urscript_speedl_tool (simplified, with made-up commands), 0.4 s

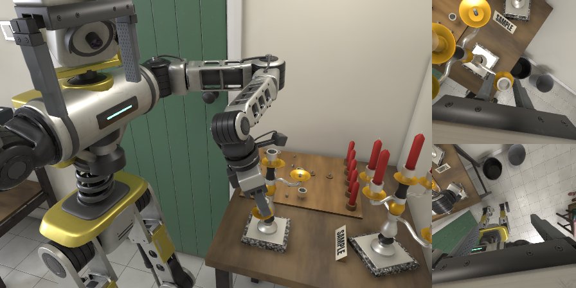R -143 116 349, 0 100 0, -46 0 -89, 110. L 90 460 532, 34 94 2, 7 0 -100, 40. Base. Camera 648, -2 50 87, 100 3 0

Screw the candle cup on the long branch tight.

right: speedl(in_tool([0.000, 0.000, 0.000, 0.00, 0.00, 0.00]), a=5)
right: rq_move(0)
left: speedl(in_tool([-0.001, -0.001, 0.004, 0.00, -0.41, -0.02]), a=5)
left: rq_move(163)
set_base([0.000, 0.000, 0.000])
